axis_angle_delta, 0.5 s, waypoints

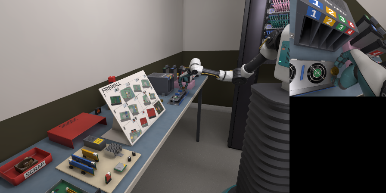R 484 -540 54, -1 -1 -100, 66 -75 0, 34, tips 15 22 124, 24 71 125, 7 72 125, -10 41 65, -21 40 57. Base. Camera 563 854 479, 17 -92 -34, -99 -16 -6

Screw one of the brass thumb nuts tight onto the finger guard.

position: 0.0 0.0 0.1; rotation: 0.01 0.00 1.00 53.2; gripper: 1.9; thumb: 0.0 0.8 0.0; index: 0.0 -0.7 0.0; middle: 0.0 -0.9 0.0; ring: 0.0 0.0 0.0; little: 0.0 -0.1 0.2
base: 0.0 0.0 0.0
